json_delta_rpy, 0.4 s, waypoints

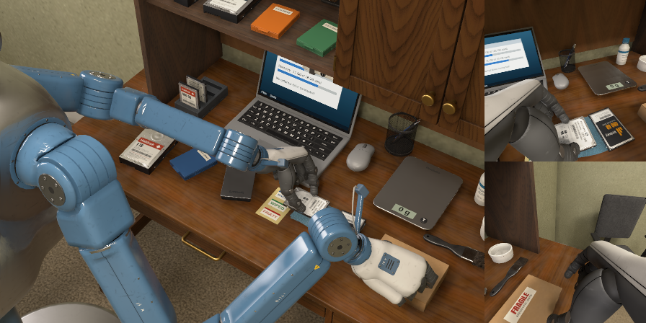R 463 -786 901, 47 4 -88, 7 -100 -1, 54, tips 21 15 177, 22 118 178, 9 62 105, -14 57 94, -30 56 85. L 588 -461 827, 2 -45 -89, -100 -7 2, 28, tips 22 -32 176, 23 -99 178, 9 -64 90, -14 -61 80, -32 -59 72. Camera -465 -1047 2204, 56 42 -72, 58 -82 -3

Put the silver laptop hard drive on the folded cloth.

{"right": {"position": {"x": -0.3, "y": 0.1, "z": -0.1}, "thumb": {"thumb_x": 0.0, "thumb_y": -0.7, "thumb_z": 0.0}, "index": {"index_x": 0.0, "index_y": 0.7, "index_z": -0.1}, "middle": {"middle_x": 0.0, "middle_y": 0.0, "middle_z": 0.1}, "ring": {"ring_x": 0.0, "ring_y": 0.4, "ring_z": -0.9}, "little": {"little_x": -0.4, "little_y": -0.1, "little_z": -0.5}}, "left": {"position": {"x": 6.1, "y": -20.6, "z": -1.8}, "rotation": {"roll": -0.4, "pitch": -0.5, "yaw": 0.3}, "grip": 0.09, "thumb": {"thumb_x": 1.6, "thumb_y": -23.5, "thumb_z": -5.6}, "index": {"index_x": 2.1, "index_y": 22.3, "index_z": -6.4}, "middle": {"middle_x": 0.0, "middle_y": 1.0, "middle_z": 1.3}, "ring": {"ring_x": -0.2, "ring_y": -0.2, "ring_z": -0.2}, "little": {"little_x": 0.9, "little_y": -0.1, "little_z": 0.8}}}
